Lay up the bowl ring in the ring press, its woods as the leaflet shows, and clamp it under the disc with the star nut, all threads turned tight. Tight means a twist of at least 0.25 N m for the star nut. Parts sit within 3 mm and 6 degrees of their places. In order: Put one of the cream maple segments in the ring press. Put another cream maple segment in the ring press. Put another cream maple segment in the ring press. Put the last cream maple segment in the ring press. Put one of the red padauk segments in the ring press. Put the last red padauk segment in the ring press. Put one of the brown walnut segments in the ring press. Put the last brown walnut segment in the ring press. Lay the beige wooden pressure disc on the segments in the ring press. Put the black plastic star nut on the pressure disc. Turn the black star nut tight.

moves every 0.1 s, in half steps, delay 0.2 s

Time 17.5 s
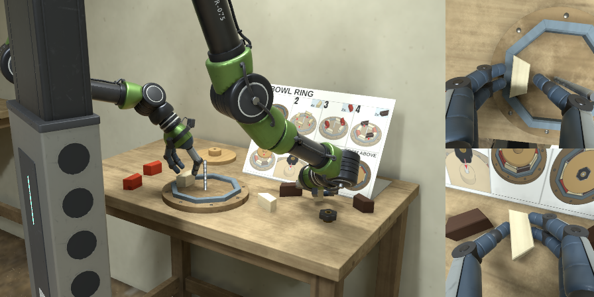C518 R565645596523557579597496475021t500481644i512519646m488519646e508562516 L472637616517594531583504444037t500527645i512474646m488474646e377554571

R418452430508496481500 L560446565534492474500
R389454432508488483500 L578456586543490470500
R365460444504478489500 L590468598550490467500
R352468455501470494500 L596478601552490468500
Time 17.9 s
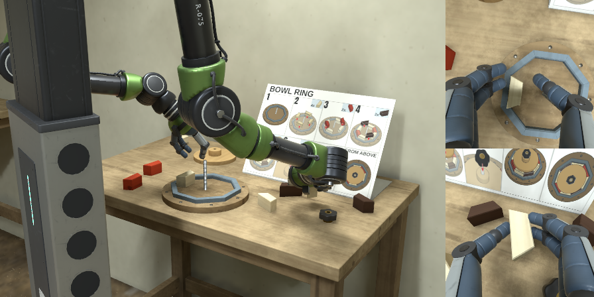C518 R556638586527552581596488475021t500481644i512519646m488519646e491566507 L479627624525587543585502447037t500527645i512474646m488474646e376553571

R343478470498460498500 L592486599546488473500
R341484479496452501500 L584490589539488477500
R343490490495444503500 L569494571528490483500
R345496501493436505500 L550496553518492490500
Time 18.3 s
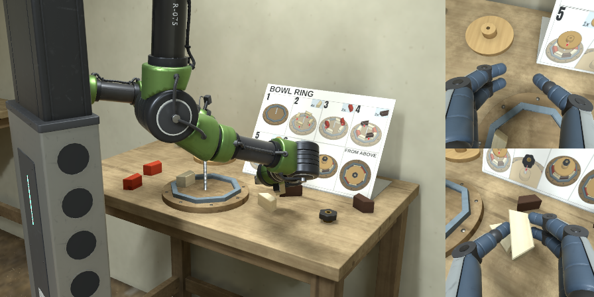C518 R532633579515551585598484492021t500481644i512519646m488519646e472566498 L494623641534567566588501453037t500527645i512474646m488474646e384558577

R349500512495430505500 L528498532509496494500
R353504521493424505500 L513498515
R361510531493422505500
R369514542493422507500
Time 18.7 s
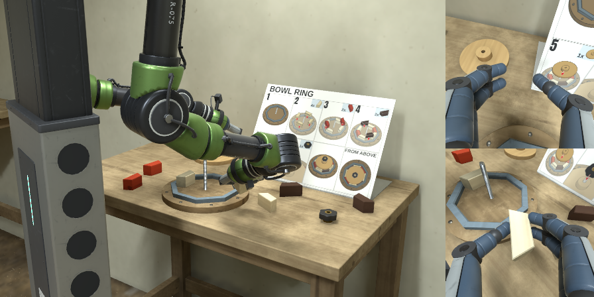C518 R506632579484554583595487527021t500481644i512519646m488519646e467565493 L502622650535558574590500457037t500527645i512474646m488474646e393562581

R385518554493426507500
R401520563490434508500
R427518558491450506500
R451514549491466506500
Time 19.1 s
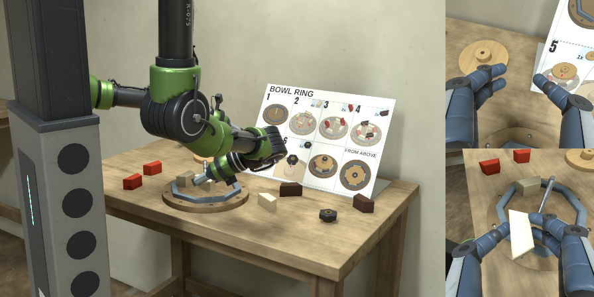C518 R486634584454556569579490561021t500481644i512519646m488519646e476566496 L503622650535557574590500457037t500527645i512474646m488474646e394562581

R473508531495480503500
R489502516498490502500
R495500503
hold
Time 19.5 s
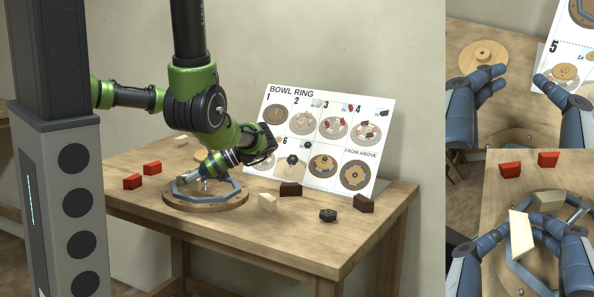C518 R476637593437557553562496578021t500481644i512519646m488519646e485566508 L503622650535557574590500457037t500527645i512474646m488474646e394562581

hold
hold
R498510502502502500500
R498520502504504499500
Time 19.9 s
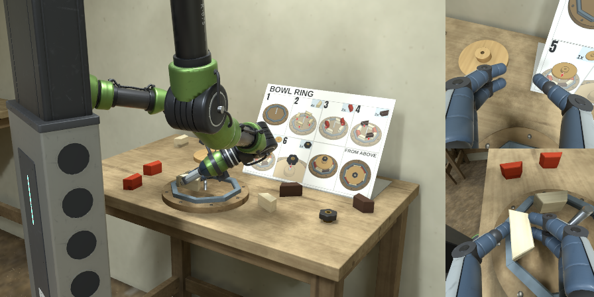C518 R476637593437557552562496579021t500481644i512519646m488519646e485566510 L503622650535557574590500457037t500527645i512474646m488474646e393562581

R496528501506504499500
R496528499
R498524500
R498518498
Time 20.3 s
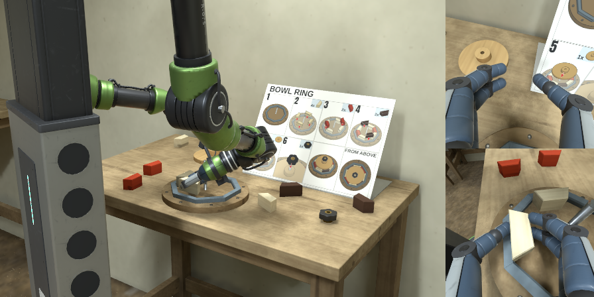C518 R475640594438556554563495578021t500481644i512519646m488519646e486566510 L503622650535557574590500457037t500527645i512474646m488474646e393562581

R498512498
hold
hold
hold
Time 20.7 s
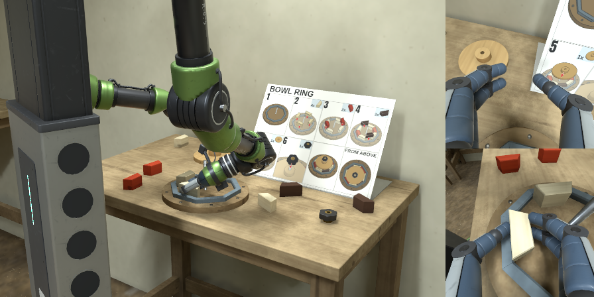C518 R475643594438556555563494577021t500481644i512519646m488519646e486566512 L503622650535557574590500457037t500527645i512474646m488474646e393562581

Rt500507498i500493498m500492498
Rt500502499i500497499m500497499
Rt500499500i500501500m500501500
Rt500498500i500502500m500502500
Rt500497500i500504500m500504500
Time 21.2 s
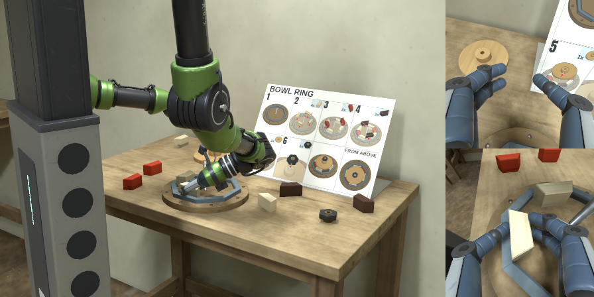C518 R475643594438556555563494577022t500480644i512519646m488520646e487566512 L503622650535557574590500457037t500527645i512474646m488474646e393562581

Rt500496500i500504500m500504500
Rt500495500i500505500m500505500
hold
Rt500497501
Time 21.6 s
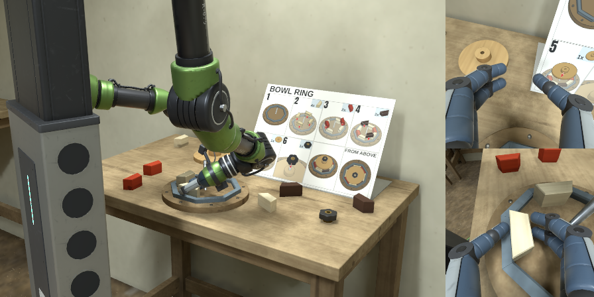C518 R475643594438556555563494577030t500476645i512524646m488524646e486566512 L503622650535557574590500457037t500527645i512474646m488474646e393562581

Rt500498501
L499500496t500505500i500495500m500495500
L504502482500506500500
Rt500499500 L509504467500514500500
L514506450500528502500
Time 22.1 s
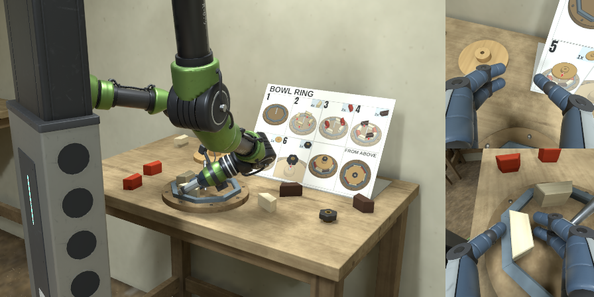C518 R475643593438556555563494577037t500472645i512526646m488526646e486566512 L503622650535557574590500457041t500530645i512471646m488471646e393562581

R498496498 L519506439500540502500
R498484498 L523506427500556502500
R498468498 L528506422500570502500
R500452498502500498500 L529504418500584500500
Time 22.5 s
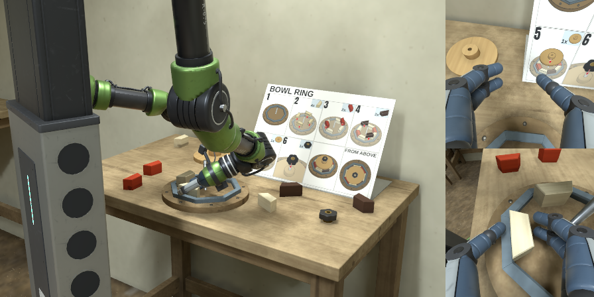C518 R475643594438556555563494577038t500472645i512526646m488526646e486566512 L505623644544558569584501446046t500532645i512469646m488469646e392562581

R505442495505504497500 L531502419498592500500
R527438479507516495500 L529502420498598500500
R553440460509530494500 L530504423500600502500
R582448439509546496500 L530508424500604502500
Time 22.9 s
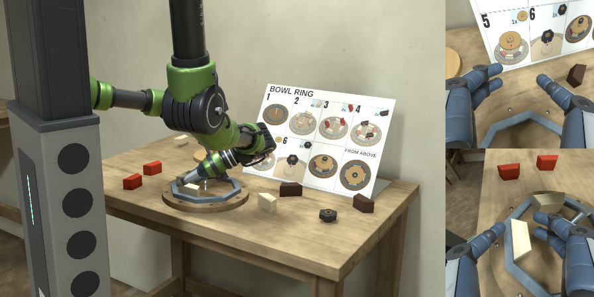C518 R476636593439556556564492577038t500472645i512526646m488527646e484566508 L511625628570559540548502412047t500532645i512469646m488469646e394562578

R600458429505560497500 L530512424501608504500
R612468423500568502500 L530514423501610504500
R614474421497574504500 L533518419501612504500
R614480421496576507500 L536522415501610504500
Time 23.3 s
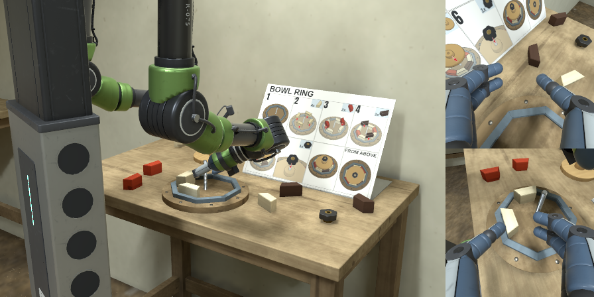C518 R490627584457555572581488557038t500472645i512527646m488527646e475566495 L517626615581559495492503400047t500532645i512469646m488469646e406565584

R614484421496576509500 L541526412503608505500
R616486422496576509500 L539534412503596505500
R620488421496576509500 L538538416503582505500
R623492419496574509500 L526538432503560505500
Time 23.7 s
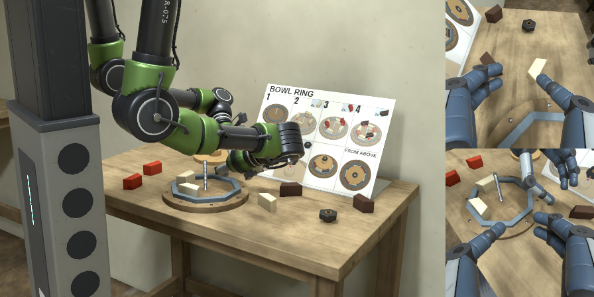C518 R510624572488555582598493519038t500472645i512527646m488527646e462564492 L523630600563560451436504423047t500532645i512469646m488469646e426566598

R625492418498570510500 L518532451502538502500
R623494419499560506500 L508522473502520500500
R616494424499552504500
R594498438500540502500
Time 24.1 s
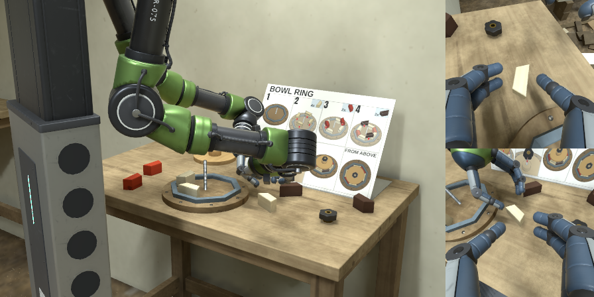C518 R531622559518557580598499479038t500472645i512527646m488527646e457563498 L527636589543561433414503448047t500532645i512469646m488469646e446562605

R571498451500528500500
R543500470500516500500 L498498500
hold
hold
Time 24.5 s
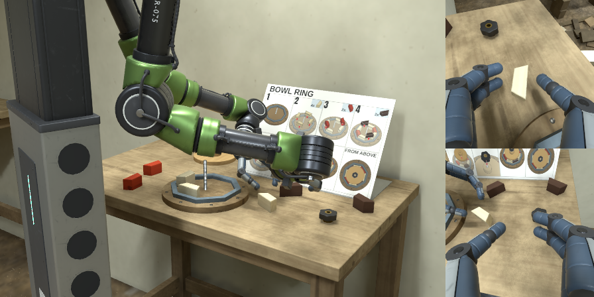C518 R546622549534557575591500459038t500472645i512527646m488527646e461564503 L527637588541561433413504450047t500532645i512469646m488469646e449561606

hold
hold
L502512492
L505526485
L508544479
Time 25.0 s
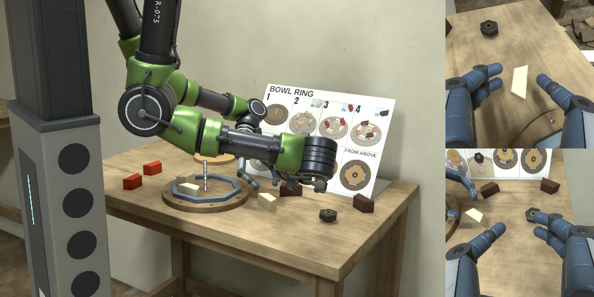C518 R548622548535557574590500457038t500472645i512527646m488527646e462565504 L527637588541562433413504450047t500532645i512469646m488469646e449561605

L508552479
L507550485
L502540490500500502500
L499524496
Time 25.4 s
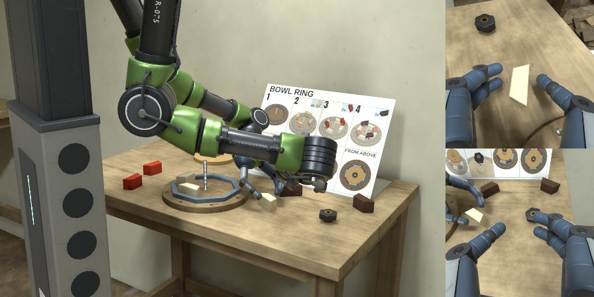C518 R548622548535557574590500457038t500472645i512527646m488527646e462565504 L529643585541561433413504450047t500532645i512469646m488469646e454559607

hold
hold
Lt500496500i500504500m500504500
Lt500488500i500512500m500512500
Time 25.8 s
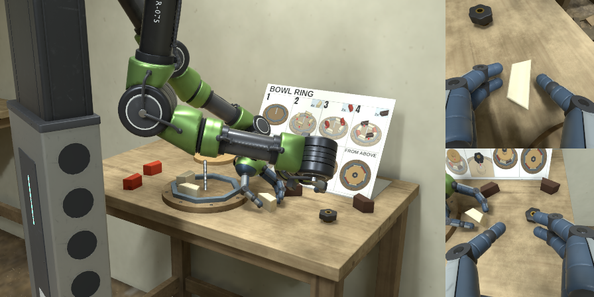C518 R548622548535557574590500457038t500472645i512527646m488527646e462565504 L529648584541561432413503450047t500532645i512469646m488469646e461556609

hold
Lt500488500i500512500m500512500
Lt500498500i500501500m500501500
Lt500495498i500503499m500503499
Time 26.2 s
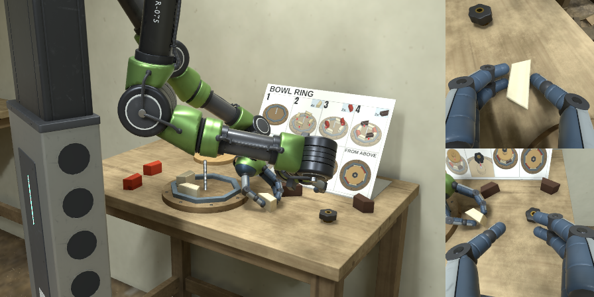C518 R548622548535557574590500457038t500472645i512527646m488527646e462565504 L529648584541562433413503450026t500522645i512479646m488479646e461556609

Lt500490496i500507497m500507497
Lt500488495i500509497m500510497
Li500509497
Li500510497m500510497
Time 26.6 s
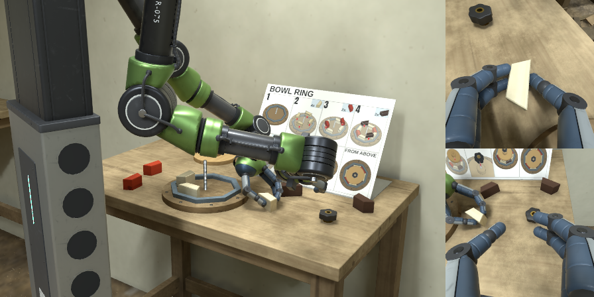C518 R548622548535557574590500457038t500472645i512527646m488527646e462565504 L529648584541562433413503450022t500519645i512480646m488480646e461556609

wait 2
L498490500
L498482500500498498500
L498476500501498494500
L496472499502494488500
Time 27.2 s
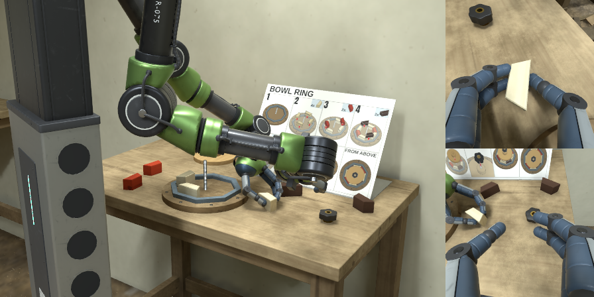C518 R548622548535557574590500457038t500472645i512527646m488527646e462565504 L529648584541562433413503450021t500519644i512480646m488480646e461556609

L494470499507486477500
L490466498510476469500
L484458499510458461500
L480450500504438460500
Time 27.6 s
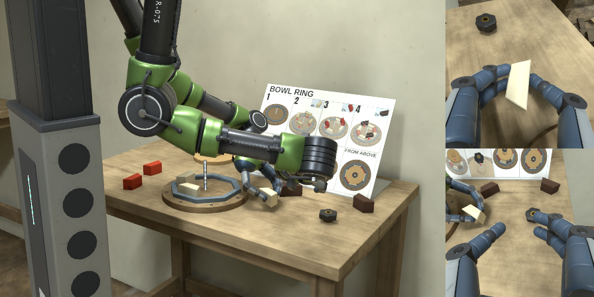C518 R548622548535557574590500457038t500472645i512527646m488527646e462565504 L529644584546560435415509448021t500519644i512480646m488480646e451560605

L471446500495420464500
L469444504488408471500
L464448507478404479500
L459454512470402488500
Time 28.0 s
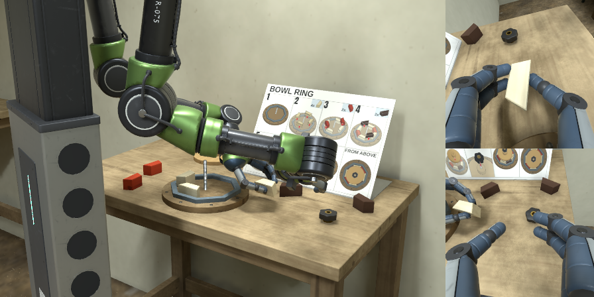C518 R548622548535557574590500457038t500472645i512527646m488527646e462565504 L528638584570552452433525430021t500519644i512481646m488481646e424566595

L456462515462404496500
L451470519457406501500
L451480521454410507500
L448488522455416511500
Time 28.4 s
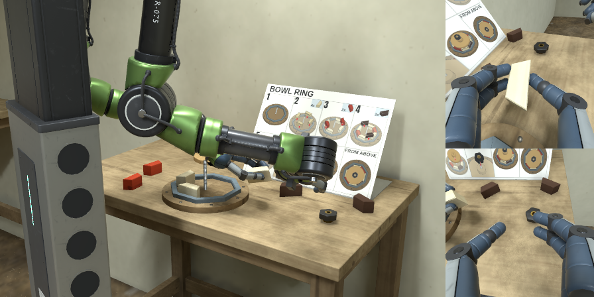C518 R548622548535557574590500457038t500472645i512527646m488527646e462565503 L522628586591540495487518402021t500519644i512481646m488481646e399564589

L447498522473426511500
L445506521496436509500
L442518523514442511500
L444526523518442514500
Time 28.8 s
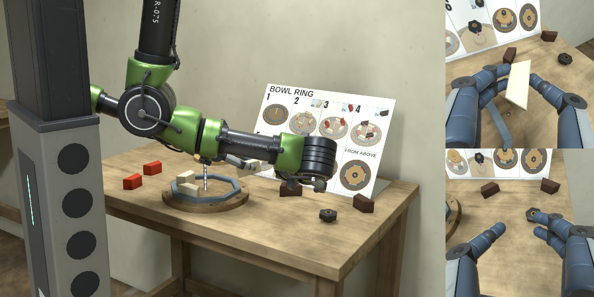C518 R548622548535557574590500457038t500472645i512527646m488527646e462565504 L514626591583548528535495406021t500519644i512481646m488481646e386560596

R500500500 L450536522505438517500
L459542518488432518500
L471544512482440517500
L480540508485452513500
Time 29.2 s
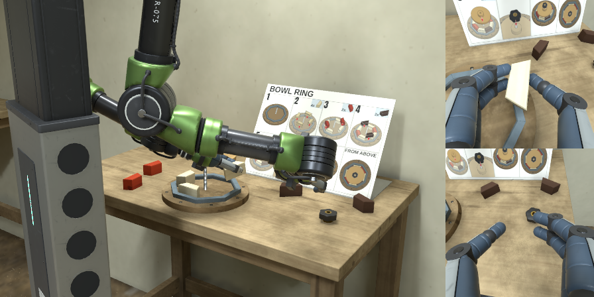C518 R548622548535557574590500457038t500472645i512527646m488527646e462565504 L505630595565551556563504423021t500519644i512481646m488481646e388560607

L489526504492470509500
hold
hold
hold
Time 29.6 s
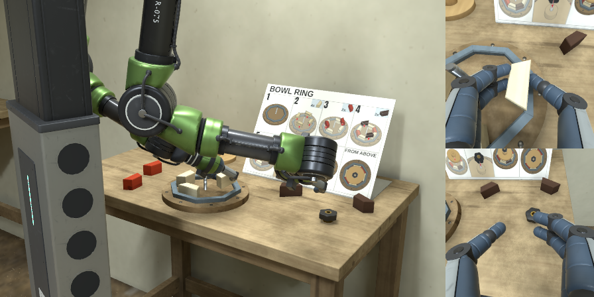C518 R548622548535557574590500457038t500472645i512527646m488527646e462565503 L501637597543561567583504444021t500519644i512481646m488481646e396562607

hold
L500514500502498500500
L500528498505496503500
L500536498
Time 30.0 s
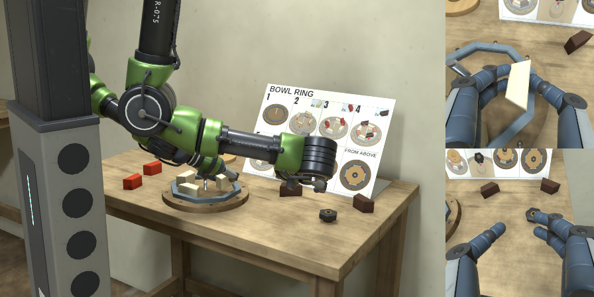C518 R548622548535557574590500457038t500472645i512527646m488527646e462565503 L500637597540561568584504446021t500519644i512481646m488481646e396563607

L500532498
L500520500
L498510500
hold
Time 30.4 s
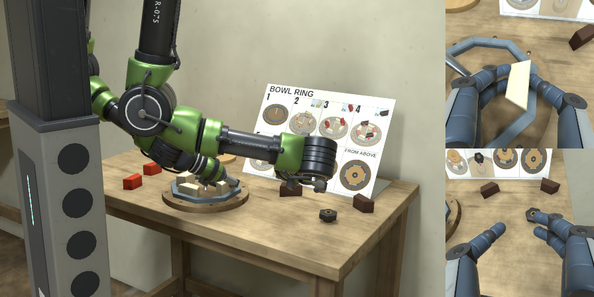C518 R548622548535557574590500457038t500472645i512527646m488527646e462565503 L501642597538560570585506448021t500519644i512481646m488481646e400564605

Lt500490497m500510496
hold
hold
Lt500495499i500505499m500505499
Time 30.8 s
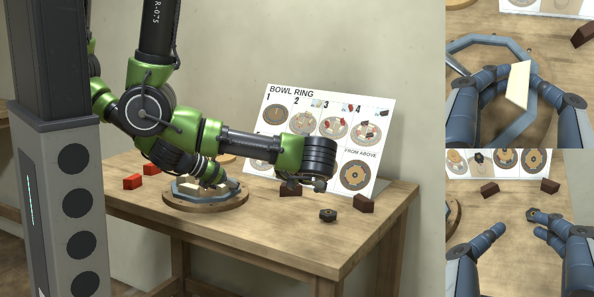C518 R548622548535557574590500457038t500472645i512527646m488527646e462565503 L500643597538560570585507448021t500519644i512481646m488481646e401564605

Lt500499500i500499500m500500501
Lt500501500i500498500m500498500
Lt500503500i500497500m500498500
Lt500504500i500497500m500497500
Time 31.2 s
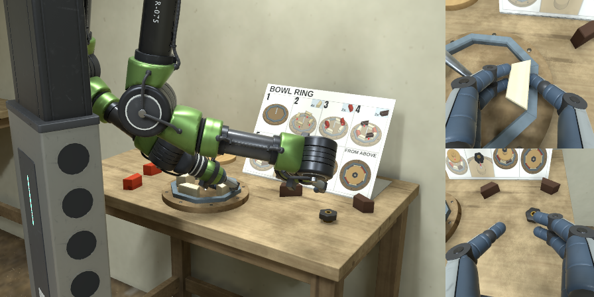C518 R548622548535557574590500457038t500472645i512527646m488527646e462565503 L500643597538560570585507448022t500519645i512480646m488480646e401564605

Lt500506500i500496500m500496500
Lt500507500m500496500
Lt500507501
Lt500506501
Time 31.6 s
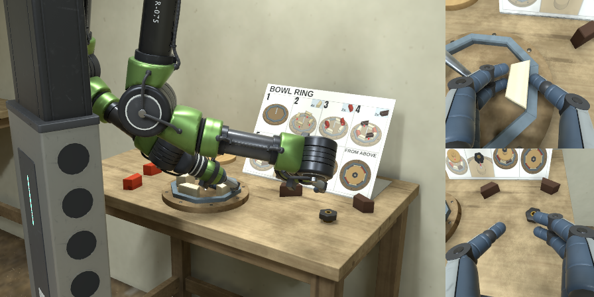C518 R548622548535557574590500457038t500472645i512527646m488527646e462565503 L500643597538560570585506448030t500523645i512476646m488476647e401564605

Li500499500
L500490500t500500501
L500474500t500498500
L500456500
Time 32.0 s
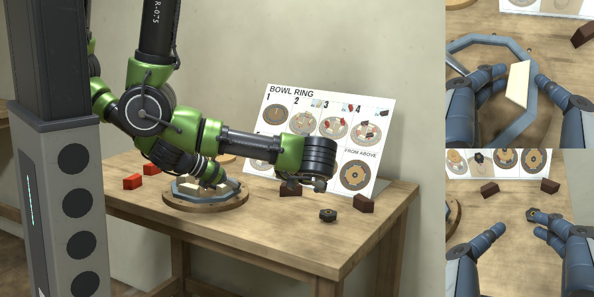C518 R548622548535557574590500457038t500472645i512527646m488527646e462565503 L500643597538560570585506448039t500530645i512474646m488474647e401564605

L502442502498500498500
L511430508496500491500t500504500i500495500m500495500
L525414519491498482500
L537400540490498471500
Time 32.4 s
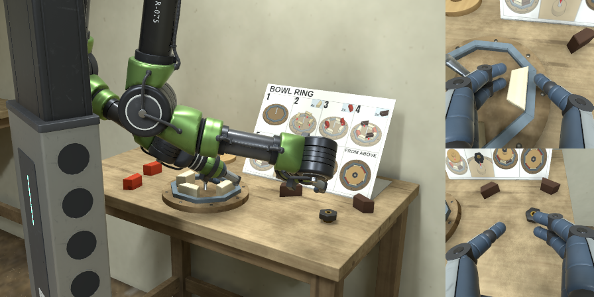C518 R548622548535557574590500457038t500472645i512527646m488527646e462565503 L501638597538560570585506448038t500528646i512474647m488474647e398563606

L542390564489496463500
L535392587492498458500
L526402601497498454500
L514418611500498461500
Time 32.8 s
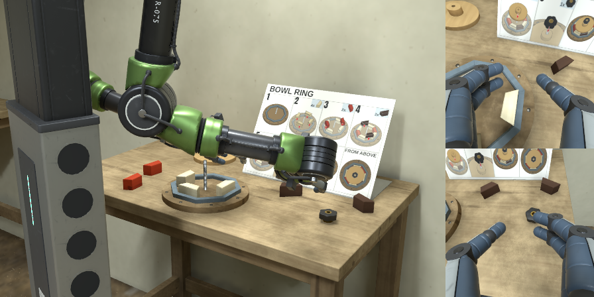C518 R548622548535557574590500457038t500472645i512527646m488527646e462565504 L506623603545559567586492449046t500532646i512469647m488469647e391561606

L503436615499496473500
L496452620497494485500
L490464620493492493500
L487472622494494499500
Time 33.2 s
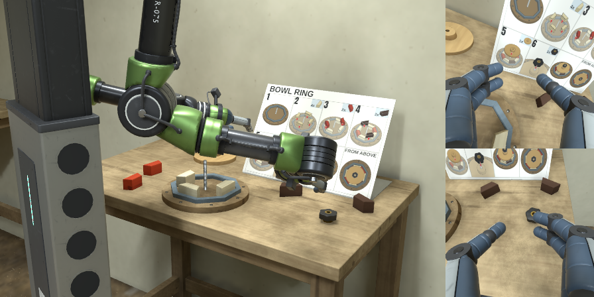C518 R548622548535557574590500457038t500472645i512527646m488527646e462565504 L510608620556549567582472451047t500532646i512469647m488469647e382559595

L483480621494496507500
L477490622496496518500
L470502625497496532500
L461518631495498544500
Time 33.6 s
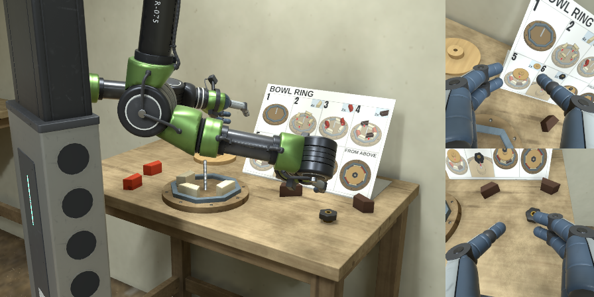C518 R548622548535557574590500457038t500472645i512527646m488527646e462565503 L508603640555550567583469454047t500532646i512469647m488469647e385559580

L451528639494500548500
L442542641488504549500
L435556636484508548500
L431572627476510546500
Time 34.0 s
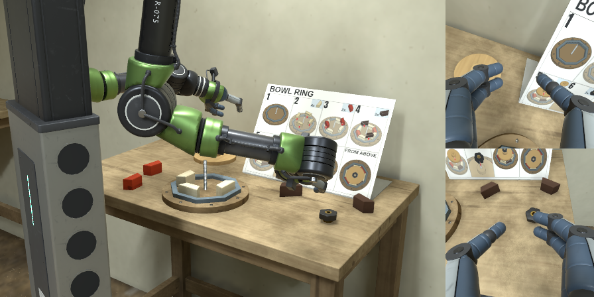C518 R548622548535557574590500457038t500472645i512527646m488527646e462565503 L503605661544561566588485455047t500532646i512469647m488469647e399563575

L427586616471510543500
L427594597464510537500
L429598575461508533500
L439588551464506527500
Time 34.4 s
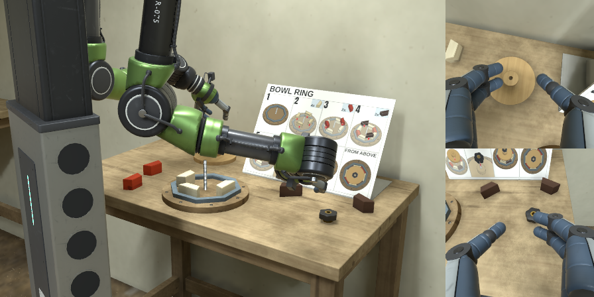C518 R548622548535557574590500457038t500472645i512527646m488527646e462565503 L492616683529578556587502451047t500532646i512469647m488469647e415566587

L453570531471502521500
L468546516481500512500
L483524505489500506500
hold
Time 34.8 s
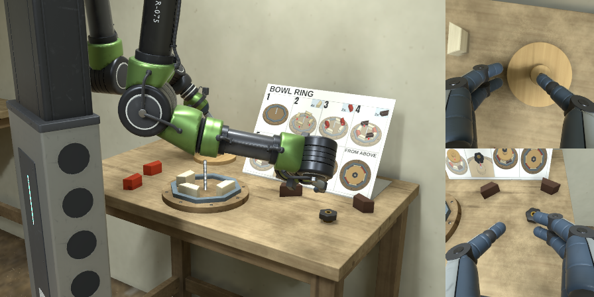C518 R548622548535557574590500457038t500472645i512527646m488527646e462565503 L481632693517591538584506447047t500532646i512469647m488469647e423566603

hold
hold
hold
B500504500
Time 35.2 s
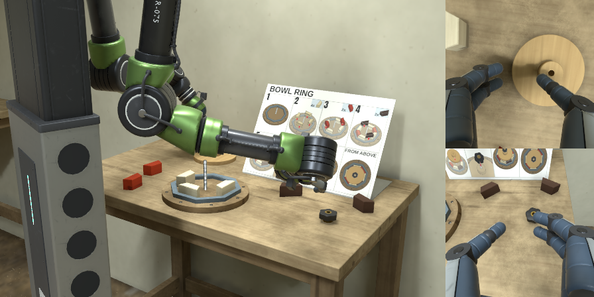C518 R548622548535557574590500457038t500472645i512527646m488527646e462565504 L479635694515593533584505446047t500532646i512469647m488469647e424566606

B500514500
B501529500
B501542500
B502551501
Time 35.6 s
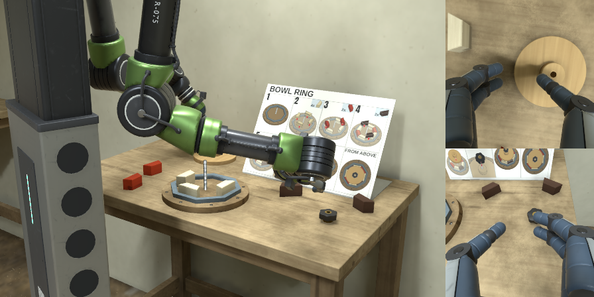C518 R547622550535557574590501457038t500472645i512527646m488527646e461565505 L477634696514593533584506446047t500532646i512469647m488469647e423566608

B502553501
B502551500
B501542500
B500530500
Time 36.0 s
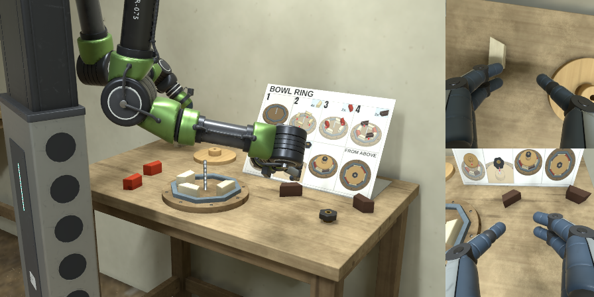C518 R535622570535558574590500457038t500472645i512527646m488527646e450565522 L465636715515593533584505447047t500532646i512469647m488469647e413566625

B500514500
hold
hold
hold
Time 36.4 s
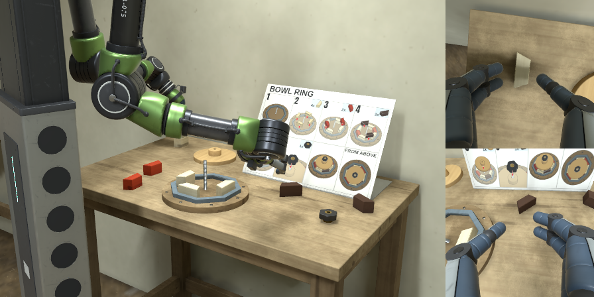C518 R529622578535558574590500457038t500472645i512527646m488527646e444565533 L459635724515593533584505447047t500532646i512469647m488469647e405566635

hold
hold
hold
hold
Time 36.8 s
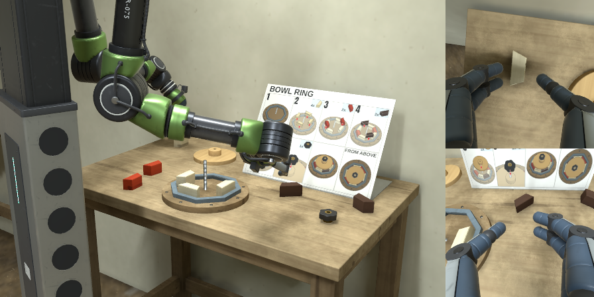C518 R530622577535557574590500457038t500472645i512527646m488527646e444565533 L460635723515593533584506447047t500532646i512469647m488469647e406566635

hold
hold
L502512500
L503528505
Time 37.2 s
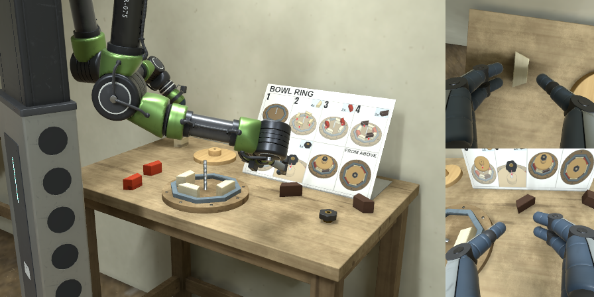C518 R529622578535557574590500457038t500472645i512527646m488527646e443565533 L460635723515593533584505447047t500532646i512469647m488469647e405566635

L504544509
L505550507
L503546505
L502538500
